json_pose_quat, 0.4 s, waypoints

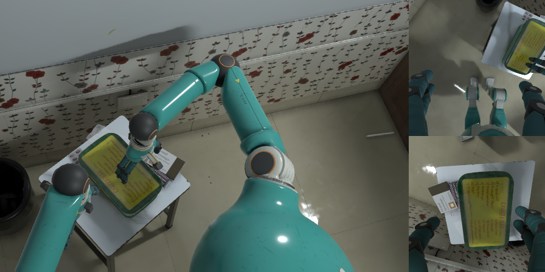R 453 -171 663, 1 1 -100, 32 95 1, 115, tips 0 -67 146, 12 66 147, -12 65 147. L 473 90 846, 0 0 -100, 0 -100 0, 126, tips 0 75 145, 12 -74 147, -12 -74 147. Camera 162 406 2189, 10 -44 -89, -88 -46 13
{"right": {"position": [0.453, -0.171, 0.663], "rotation": [0.003, 0.162, 0.987, 0.006], "gripper": 0.115, "thumb": [0.000, -0.067, 0.146], "index": [0.012, 0.066, 0.147], "middle": [-0.012, 0.065, 0.147]}, "left": {"position": [0.473, 0.090, 0.846], "rotation": [0.000, 1.000, 0.000, 0.000], "gripper": 0.126, "thumb": [0.000, 0.075, 0.145], "index": [0.012, -0.074, 0.147], "middle": [-0.012, -0.074, 0.147]}}

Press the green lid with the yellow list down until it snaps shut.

{"right": {"position": [0.441, -0.173, 0.674], "rotation": [-0.001, 0.162, 0.987, 0.005], "thumb": [0.000, -0.067, 0.145], "index": [0.012, 0.066, 0.146]}}
